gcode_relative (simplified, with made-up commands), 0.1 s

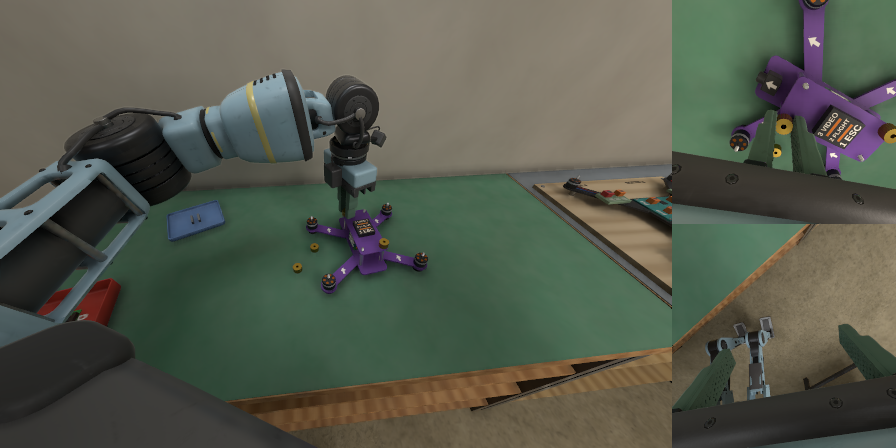R 366 -339 205, 0 0 -100, 0 -100 0, 110. L 579 127 76, -1 -1 -100, -64 -76 1, 17. Base. Head 19 44. Camera 216 27 389, 68 24 -69, 33 -95 0

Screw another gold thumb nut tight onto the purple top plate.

T2 G91 G1 X0.0 Y0.0 Z0.0 A0.0 B0.0 C0.0 S31.9
